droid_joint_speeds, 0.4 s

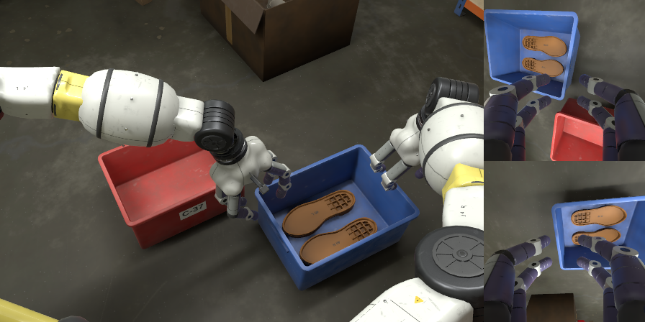R joints 114 39 -114 48 -69 68 53, 1029 -616 304, 16 7 -99, -67 74 -5, 63, tips 29 -44 234, 29 44 235, -29 44 235, -29 -44 235. L joints 114 -10 -112 65 100 -54 37, 833 -270 286, 17 -26 -95, -78 55 -30, 66, tips 29 46 234, 29 -45 235, -29 -45 235, -29 46 235. Torso joints 98. Camera 184 -454 1340, 57 21 -80, 33 -95 -1

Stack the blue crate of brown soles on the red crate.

[-0.24, -0.17, 0.10, -0.42, 0.07, -0.05, -0.38, 0.69, 0.000, 0.000, 0.000, 0.000, 0.000, 0.000, 0.000, 0.000, 0.000, 0.000, 0.000, 0.000, -0.18, -0.11, 0.05, -0.28, -0.01, 0.00, -0.42, 0.67, 0.000, 0.000, 0.000, 0.000, 0.000, 0.000, 0.000, 0.000, 0.000, 0.000, 0.000, 0.000, 0.000]
